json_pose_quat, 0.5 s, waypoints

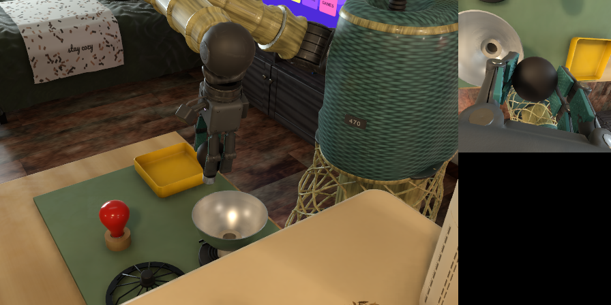R 698 -78 216, -7 -20 -98, -53 -83 21, 56. Camera 1309 424 731, -67 -51 -54, -61 79 1
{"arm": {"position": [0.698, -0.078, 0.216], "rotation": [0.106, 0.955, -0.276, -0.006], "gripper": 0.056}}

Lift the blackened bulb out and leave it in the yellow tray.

{"arm": {"position": [0.650, -0.170, 0.201], "rotation": [0.244, 0.796, -0.550, 0.065], "gripper": 0.054}}
